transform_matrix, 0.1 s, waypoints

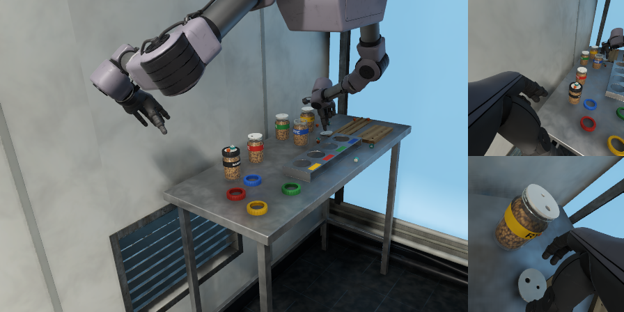R 341 -564 50, -15 -5 -99, 50 -86 -3, 70, tips 15 4 124, 24 89 125, 5 89 125, -11 40 66, -27 38 59. L 351 331 321, -32 -38 -87, -77 64 0, 96, tips 15 12 123, 26 -105 124, 5 -106 125, -16 -106 122, -40 -102 103. Base. Camera -560 1018 687, 63 -67 -39, -75 -66 -7
right matrix: 0.852 0.503 -0.147 0.341 0.501 -0.864 -0.052 -0.564 -0.153 -0.029 -0.988 0.050; gripper: 0.070; thumb: 0.015 0.004 0.124; index: 0.024 0.089 0.125; middle: 0.005 0.089 0.125; ring: -0.011 0.040 0.066; little: -0.027 0.038 0.059
left matrix: -0.555 -0.767 -0.323 0.351 -0.666 0.642 -0.380 0.331 0.499 0.004 -0.867 0.321; gripper: 0.096; thumb: 0.015 0.012 0.123; index: 0.026 -0.105 0.124; middle: 0.005 -0.106 0.125; ring: -0.016 -0.106 0.122; little: -0.040 -0.102 0.103
base: 0.000 0.000 0.000

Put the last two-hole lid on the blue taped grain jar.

right matrix: 0.852 0.503 -0.147 0.338 0.501 -0.864 -0.052 -0.564 -0.153 -0.029 -0.988 0.035; thumb: 0.015 0.005 0.124; ring: -0.012 0.041 0.065
